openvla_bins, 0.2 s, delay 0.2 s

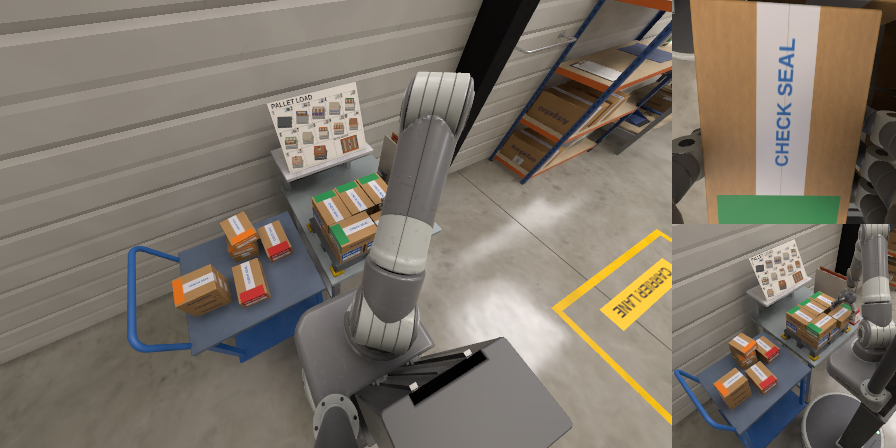R 263 -27 977, -9 59 80, -45 -74 49, 109, tips 0 -70 176, 30 62 178, 0 62 178, -30 62 178. Base. Camera 1002, 0 -57 -82

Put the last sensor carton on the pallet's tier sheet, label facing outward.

128 128 128 128 128 128 195 128 125 128 128 130 128 128 131 128 128 131 128 128 128 128
